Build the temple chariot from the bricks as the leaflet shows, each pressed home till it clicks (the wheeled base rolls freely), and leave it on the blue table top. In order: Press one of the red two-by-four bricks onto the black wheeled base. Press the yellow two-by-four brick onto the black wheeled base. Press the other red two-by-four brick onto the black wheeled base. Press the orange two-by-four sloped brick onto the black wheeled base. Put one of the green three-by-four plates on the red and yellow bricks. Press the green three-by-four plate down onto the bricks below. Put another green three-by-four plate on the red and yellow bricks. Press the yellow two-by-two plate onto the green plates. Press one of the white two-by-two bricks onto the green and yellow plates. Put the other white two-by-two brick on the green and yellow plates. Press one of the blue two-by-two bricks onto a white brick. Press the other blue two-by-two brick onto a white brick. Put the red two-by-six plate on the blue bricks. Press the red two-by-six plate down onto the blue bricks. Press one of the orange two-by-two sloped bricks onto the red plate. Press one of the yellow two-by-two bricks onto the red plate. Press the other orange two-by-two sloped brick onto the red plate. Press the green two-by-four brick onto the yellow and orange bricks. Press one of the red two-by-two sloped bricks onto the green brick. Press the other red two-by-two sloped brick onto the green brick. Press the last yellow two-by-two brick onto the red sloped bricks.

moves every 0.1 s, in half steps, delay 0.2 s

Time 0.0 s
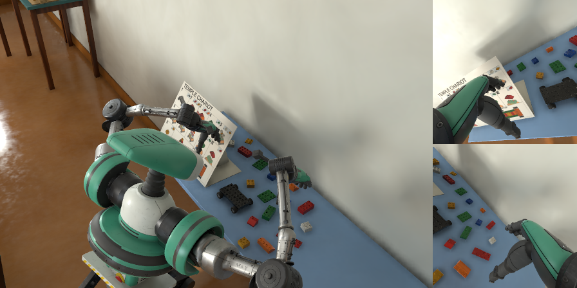C539 R566756505500600500566500576096t515488623i521606624m504606625r487607622l472604602e545737406 L498767576500600500434500425096t515512623i521394624m504394625r487393622l472396602e409745596

hold
L500488500
L500468500
L500440500
L500416500
R499498499 L499404499
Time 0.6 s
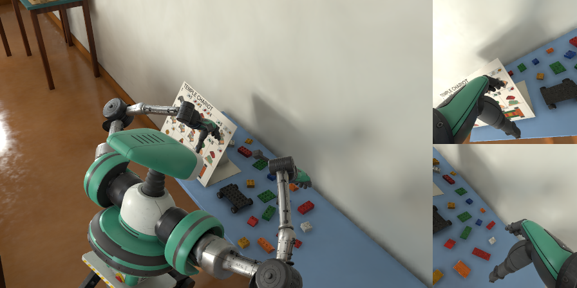C539 R566757505500600500566500575096t515488623i521606624m504606625r487607622l472604602e545737406 L498763576500600500434500425096t515512623i521394624m504394625r487393622l472396602e409744596

L499404499e508444479
L500428500e499448479
L500460500e496470487
Le499490496
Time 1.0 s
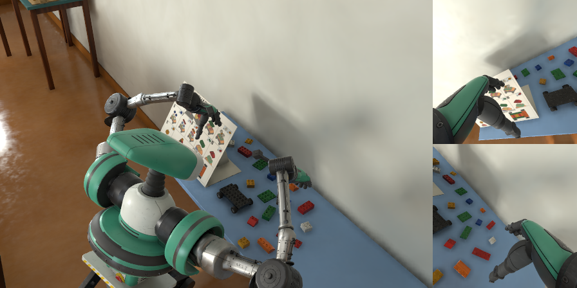C539 R566756505500600500566500575096t515488623i521606624m504606625r487607622l472604602e545737406 L498743576500600500434500425096t515512623i521394624m504394625r487393622l472396602e412733592

hold
hold
hold
hold
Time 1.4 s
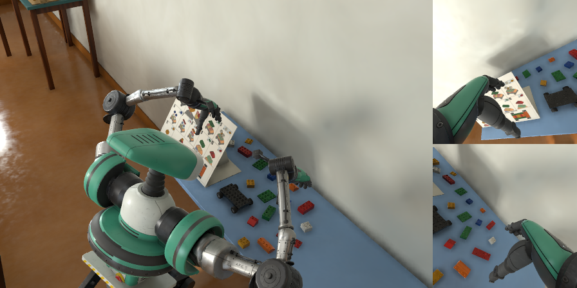C539 R566756505500600500566500575096t515488623i521606624m504606625r487607622l472604602e545737406 L498742576500600500434500425096t515512623i521394624m504394625r487393622l472396602e412732591

B500501499
B502506493
B506516482
B512528468
B516539456
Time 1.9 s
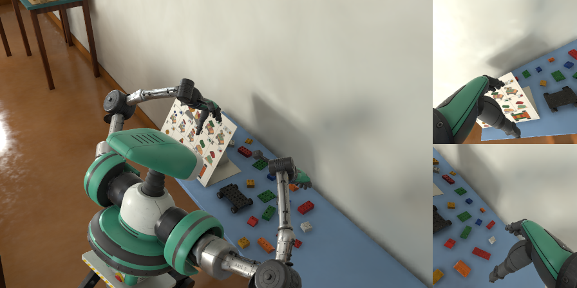C539 R565756504500600500567500574096t515488623i521606624m504606625r487607622l472604602e543737406 L499741576500600501432501427096t515512623i521394624m504394625r487393622l472396602e414732594

B520548446
B524555438
B527560431
B528563427
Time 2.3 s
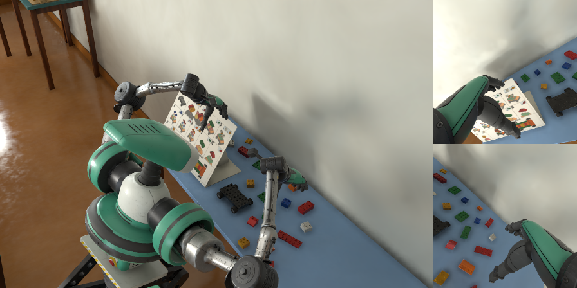C539 R561756504500600500576500566096t515488623i521606624m504606625r487607622l472604602e530737408 L504742584500600501424500435096t515512623i521394624m504394625r487393622l472396602e420732608

B529564425
B529563427
B527560431
B523555438
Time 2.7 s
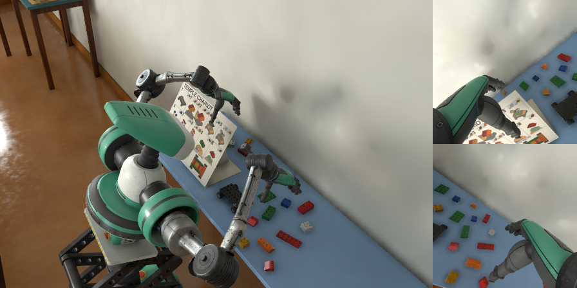C539 R554756503500600500588500547096t515488623i521606624m504606625r487607622l472604602e500737419 L517742594500600500411500454096t515512623i521394624m504394625r487393622l472396602e443732639

B520548446
B516538456
B511528468
B506516482
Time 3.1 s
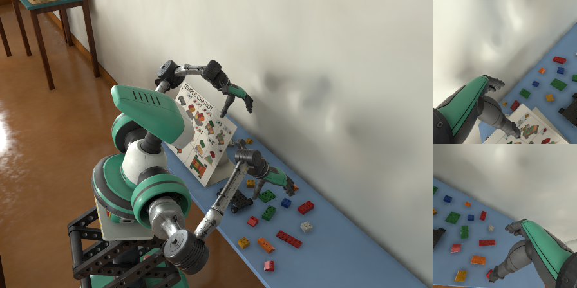C539 R550756505500600500595500532096t515488623i521606624m504606625r487607622l472604602e483737429 L527742600500600500405500469096t515512623i521394624m504394625r487393622l472396602e461732655

hold
hold
hold
hold
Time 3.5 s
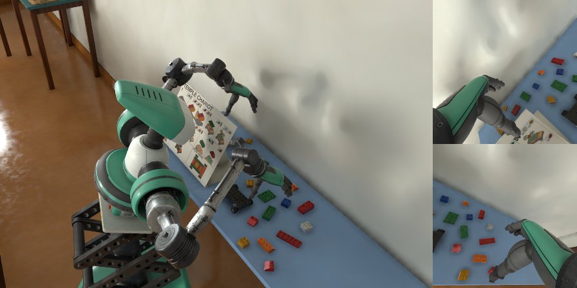C539 R549756504500600500596500529096t515488623i521606624m504606625r487607622l472604602e479737431 L529742600500600500404500472096t515512623i521394624m504394625r487393622l472396602e464732658

hold
hold
hold
hold
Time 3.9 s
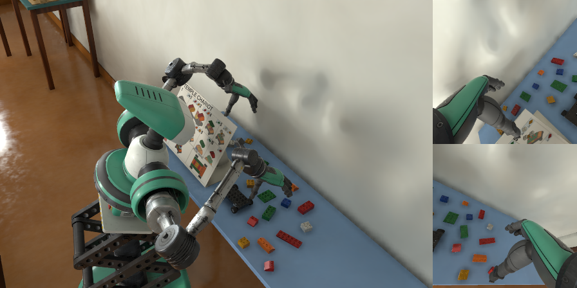C539 R549756504500600500596500529096t515488623i521606624m504606625r487607622l472604602e479737431 L529742601500600500404500472096t515512623i521394624m504394625r487393622l472396602e464732659

hold
R501500498
R503504497504498501500
R506508493508496502500e500518494
R508512492509494505500e500520494
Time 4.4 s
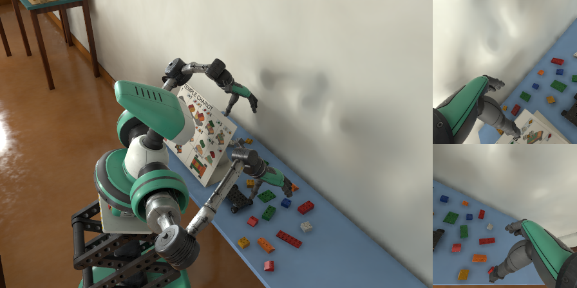C539 R549757504500600500596500529096t515488623i521606624m504606625r487607622l472604602e480738431 L529742600500600500404500472096t515512623i521394624m504394625r487393622l472396602e464732658

R511514491511492505500e502526492
R513520491513490506500e507536491
R516524496515488504500e509544490
R516530502517484505500e516550494
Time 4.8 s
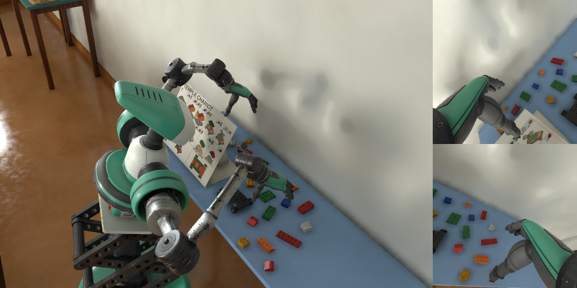C539 R551759503497600507594501534096t515488623i521606624m504606625r487607622l472604602e480744429 L529742600500600500404500472096t515512623i521394624m504394625r487393622l472396602e464732658

R518532509519480505500e518554495
R519538520519476505500e529556502
R520540533520474503500e534556503
R518542547520470503500e541560509
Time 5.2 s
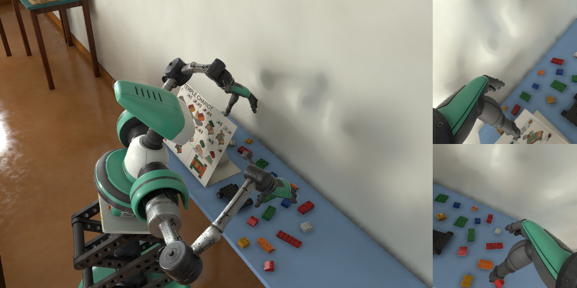C539 R554765504491598519589499545096t515488623i521606624m504606625r487607622l472604602e484754428 L529742600500600500404500472096t515512623i521394624m504394625r487393622l472396602e464732658

R516540561520466501500e547552517
R512538576519462499500e553544525
R509540588516460496500e559538533
R504536599512458495500e562530538
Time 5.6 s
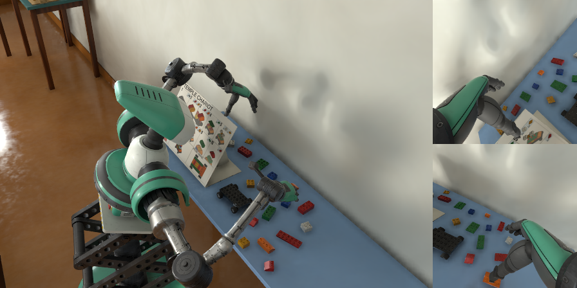C539 R557772513485595529579494561096t515488623i521606624m504606625r487607622l472604602e491763430 L529741600500600500404501472096t515512623i521394624m504394625r487393622l472396602e464731658

R498534605510458492500e564518545
R489534607507458491500e563508549
R485534608503458488500e562498553
R481532605500458485500e559486556
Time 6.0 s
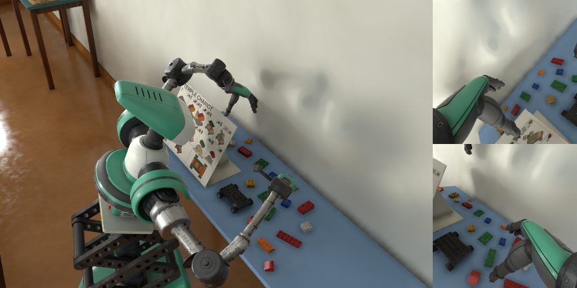C539 R558780534478592531555485582096t515488623i521606624m504606625r487607622l472604602e507770441 L529742600500600500404500472096t515512623i521394624m504394625r487393622l472396602e464732658

R479532598496460484500e555478557
R478532587495462482500e547468555
R477536575491466481500e541464553
R480534563489470480500e534460549
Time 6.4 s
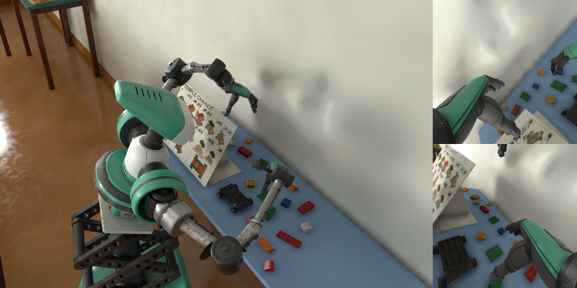C539 R554787555479595523527483595096t515488623i521606624m504606625r487607622l472604602e518766452 L529742600500600500404500472096t515512623i521394624m504394625r487393622l472396602e464731658

R486534552488472482500e528458547
R491530541488476482500e523458544
R496528530488480482500e517460538
R499526520488484484500e512464532
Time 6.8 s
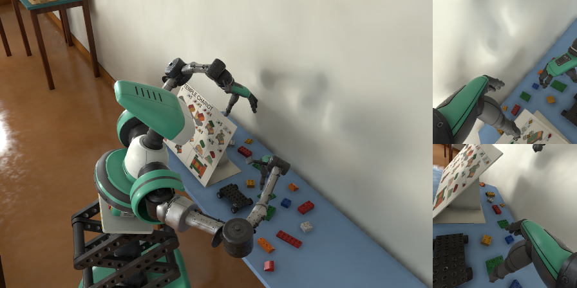C539 R551794567487598512504488599096t515488623i521606624m504606625r487607622l472604602e525757462 L529742600500600500404500472096t515512623i521394624m504394625r487393622l472396602e464731658

R500520515489486487500e508464529
R502516509491488489500e506474522
R502512507494492490500e504482516
R503506503495496495500e502490509
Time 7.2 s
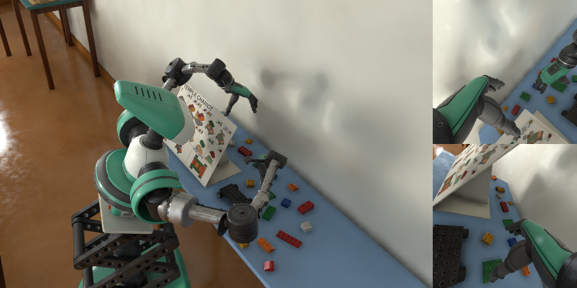C539 R551800570496600503492497600096t515488623i521606624m504606625r487607622l472604602e527751468 L529742600500600500404500472096t515512623i521394624m504394625r487393622l472396602e464732658

R500502500
hold
R498500499501500498500
hold
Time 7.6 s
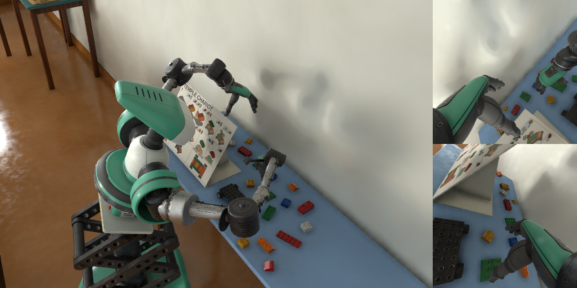C539 R552801571499600500489500599096t515488623i521606624m504606625r487607622l472604602e527750470 L529742600500600500404500472096t515512623i521394624m504394625r487393622l472396602e464732658

hold
hold
Rr500498500
Ri501500500m501500500r500475500l501490505
Ri502500500m502500500r501445484l504460505
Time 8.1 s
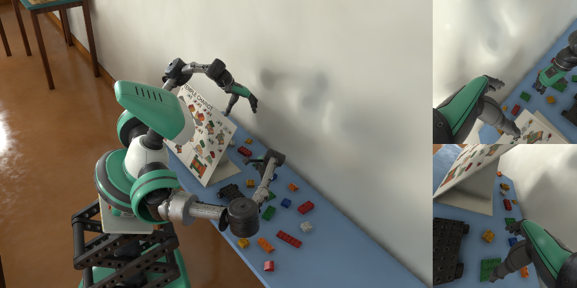C539 R552801571500600500489500599096t515488623i521606624m504606625r487606622l472604602e527750469 L529742600500600500404500472096t515512623i521394624m504394625r487393622l472396602e464732658

Ri502500500r502441459l507438483
Rr502462446l506448457
Rr501487462l503476456
Rr501499484l500498474
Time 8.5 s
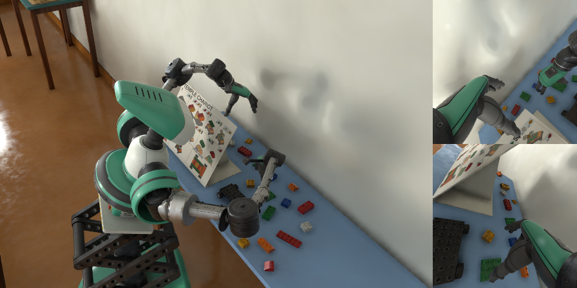C539 R552801571500600500489500599096t515488623i523606624m506606625r489541583l478541587e527750469 L529742600500600500404500472096t515512623i521394624m504394625r487393622l472396602e464732658

Rl500500493
R499500504500498500500t500503501i501494501m500497500r500500499l501501496
R497502520500494500500t500509501i501488501m500491500r500500499
R491504541501488498500t500511501i500493501m500488500
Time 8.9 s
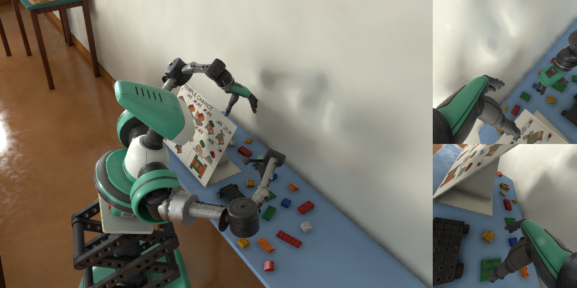C539 R552801571500600500488500599096t515488623i523604625m506606625r490540567l479538562e527750470 L529742600500600500404500472096t515512623i521394624m504394625r487393622l472396602e464732658

R486506567502480494500t500506500i500495500m500489500e520500562
R480508586502472492500t500505500i500497500m500495500e522500579
R476510601503468490500t500504501i500498500e522506600
R473512613503464490500t500514501i500494501m500495500r500500498l500500498e517516611
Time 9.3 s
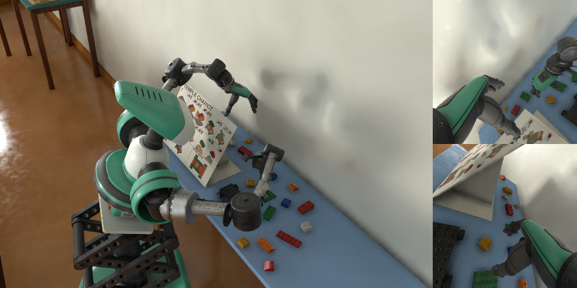C539 R549802583503600501476500597080t515498624i524594626m506593625r490540566l479539560e530750481 L529742600500600501404500472096t515512623i521394624m504394625r487393622l472396602e464732658

R474512617505464491500t500503500i500499500m500499500r500500499l500499500e509520617
R474514617505464491500t500507500i500496500m500496500r500500498l500500499e500524620
R474514615507464491500t500494499i500502499m501502500r500500501l500500501e489526622
R475512611507464491500
